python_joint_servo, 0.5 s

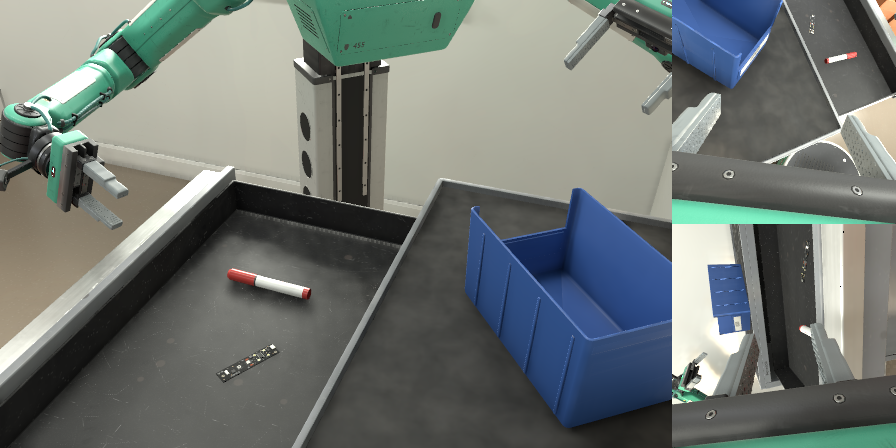R joints -50 26 57 115 -59 64 4, 291 -540 134, 82 48 -29, -17 -29 -94, 48. L joints 58 34 -38 107 -87 83 -10, 571 73 327, 6 -75 -66, -95 -24 19, 110. Torso joints 708. Camera 1184 -567 657, -77 32 -56, 39 92 -1
right.servo_j([-0.866, 0.447, 0.995, 1.999, -1.027, 1.118, 0.077])
right.gripper.move(0.048)
left.servo_j([1.012, 0.593, -0.662, 1.875, -1.522, 1.443, -0.175])
left.gripper.move(0.110)
torso.move(0.708)

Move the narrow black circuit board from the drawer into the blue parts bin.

right.servo_j([-0.826, 0.480, 0.875, 2.327, -1.767, 0.897, 0.717])
right.gripper.move(0.047)
